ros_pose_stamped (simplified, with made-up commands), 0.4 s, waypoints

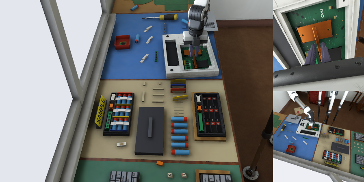R 542 279 807, 0 0 -100, -70 -72 -1, 14. Base. Camera -135 1232 1679, 56 -46 -69, -69 -72 -8
pose: {position: {x: 0.5417, y: 0.2791, z: 0.8069}, orientation: {x: -0.926, y: 0.377, z: -0.001, w: 0.003}}
gripper: {position: 0.0145}
base: {forward: 0.0000, left: 0.0000, turn_left: 0.000}

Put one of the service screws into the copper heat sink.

pose: {position: {x: 0.6105, y: 0.2467, z: 0.8312}, orientation: {x: -0.976, y: 0.219, z: -0.001, w: 0.003}}
